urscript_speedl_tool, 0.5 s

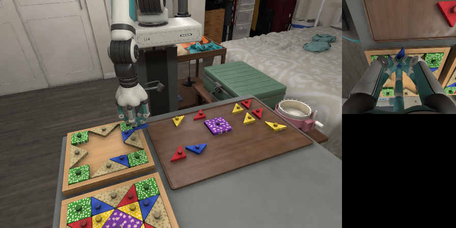R -142 447 595, 1 100 0, -61 1 -79, 9, tips 0 -13 147, 13 -4 146, 7 10 147, -7 10 146, -11 -3 147. Base. Camera 537, -2 58 82, 100 4 0

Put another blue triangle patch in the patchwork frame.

speedl(in_tool([-0.208, 0.171, 0.014, 0.00, 0.00, 0.02]), a=5)
rq_move(255)
set_thumb([0.000, 0.000, 0.000])
set_index([0.001, -0.002, 0.003])
set_middle([-0.001, 0.002, 0.000])
set_ring([0.000, 0.000, 0.000])
set_little([0.000, 0.000, 0.000])
set_base([0.000, 0.000, 0.000])
